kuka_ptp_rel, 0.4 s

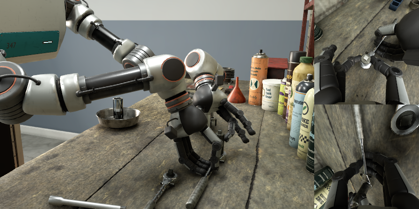R joints 54 16 -46 67 -150 78 35, 739 -139 16, 45 -2 -89, -89 4 -46, 5, tips 0 -18 146, 23 5 145, 0 5 145, -23 6 145. L joints 53 4 -39 49 -119 55 -131, 749 -58 61, 39 -62 -68, -86 -52 -2, 16, tips 0 16 143, 23 -78 145, 0 -18 145, -23 -78 145. Torso joints 777. Base. Camera 882 -809 342, -36 90 -26, 93 37 0

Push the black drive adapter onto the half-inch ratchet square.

R: PTP_REL {A1 2.48, A2 2.17, A3 -3.51, A4 3.00, A5 3.72, A6 1.67, A7 2.35}
R: GRIP(0.0)
R: SET_thumb({thumb_x 0.0, thumb_y -4.9, thumb_z 1.2})
R: SET_index({index_x 0.0, index_y -1.0, index_z -0.9})
R: SET_middle({middle_x 0.0, middle_y -0.8, middle_z -0.9})
L: PTP_REL {A1 -0.38, A2 0.38, A3 -0.21, A4 1.25, A5 -0.30, A6 0.07, A7 0.73}
L: GRIP(10.3)
L: SET_thumb({thumb_x 0.0, thumb_y 31.4, thumb_z 18.5})
L: SET_middle({middle_x 0.0, middle_y -48.0, middle_z 35.1})
